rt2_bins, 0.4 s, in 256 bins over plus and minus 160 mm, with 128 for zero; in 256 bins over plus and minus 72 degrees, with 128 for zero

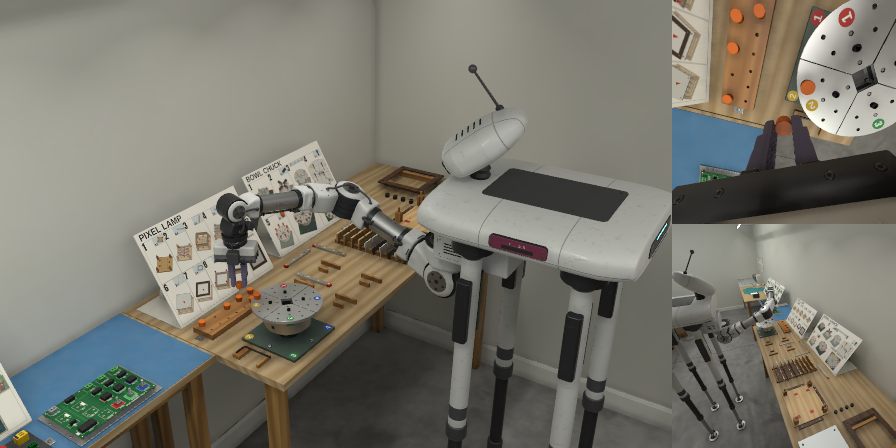R 714 312 1040, 0 0 -100, -88 -48 0, 19. Base. Camera -488 1559 2063, 51 -73 -45, -82 -57 -2

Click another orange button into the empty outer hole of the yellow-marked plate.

0 84 131 123 128 127 128 255 128 128 128
